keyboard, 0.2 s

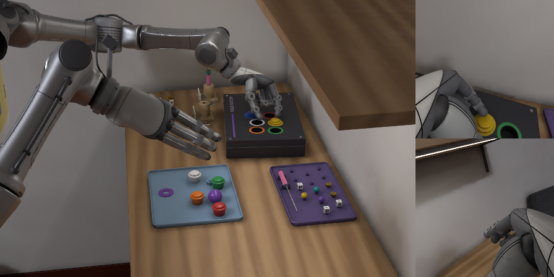R -48 557 1083, 56 66 50, 68 -2 -74, 104, tips 9 -10 133, 25 112 135, 7 113 135, -11 113 131. L 146 830 1704, 26 77 -58, -85 -11 -52, 24, tips 14 -22 134, 16 -79 136, 7 -47 80, -11 -43 71. Base. Camera 1680, -1 47 88, 100 2 0

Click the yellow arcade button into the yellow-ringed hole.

L> a3 f12 s1 j1 x1
